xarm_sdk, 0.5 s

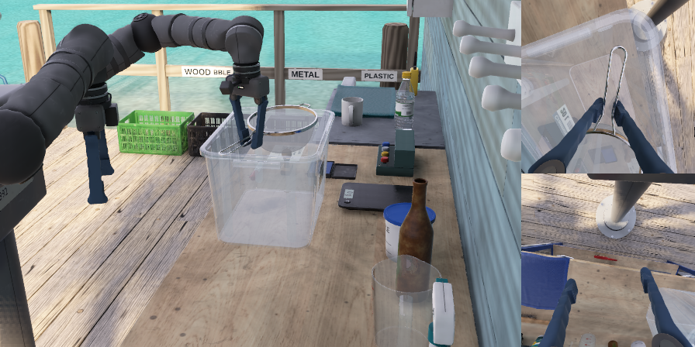R 327 -94 269, 0 0 -100, -20 98 0, 124. L 578 271 228, 3 0 -100, -83 56 -2, 17. Camera 730 -1185 729, -8 92 -37, 100 8 -2
right.set_servo_cartesian([327.0, -94.0, 269.2, 179.9, 0.0, -168.2])
right.set_gripper_position(850)
left.set_servo_cartesian([577.5, 270.6, 228.5, -178.7, 1.1, -123.9])
left.set_gripper_position(116)

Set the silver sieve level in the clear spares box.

right.set_servo_cartesian([327.0, -94.1, 269.2, 179.9, 0.0, -168.2])
left.set_servo_cartesian([577.8, 270.4, 108.2, -178.6, 1.2, -123.9])
left.set_gripper_position(1)
